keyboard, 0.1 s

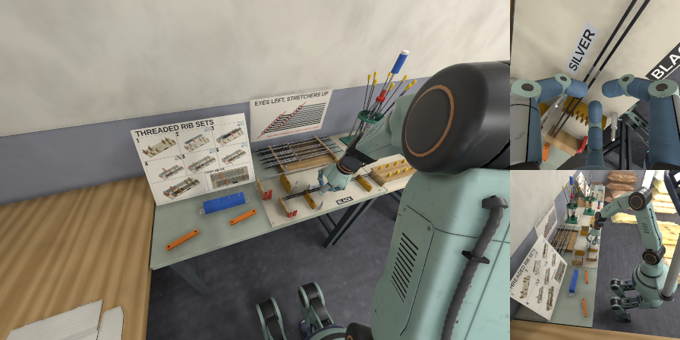R 280 547 438, -14 97 19, 30 22 -93, 20, tips 0 -18 132, 15 9 132, -16 9 132. Base. Head -18 45. Camera 586, 0 71 71, 100 0 0

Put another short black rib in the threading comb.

> a4 r15 w9
